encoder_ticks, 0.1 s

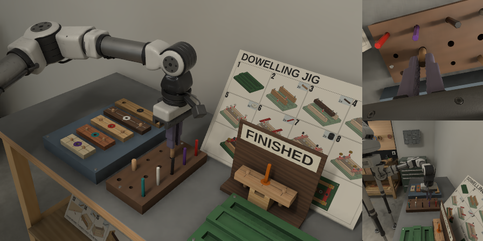R joints -15 101 84 100 78 94 11, 649 -296 52, -1 0 -100, -99 12 1, 10. Torso joints 581. Base. Camera 44 -669 571, 73 43 -54, 53 -84 5
1876,3199,3008,3186,2932,3116,2171,10,581,0,0,2048

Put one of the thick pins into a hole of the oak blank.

1852,3216,2984,3180,2911,3137,2194,0,581,0,0,2048
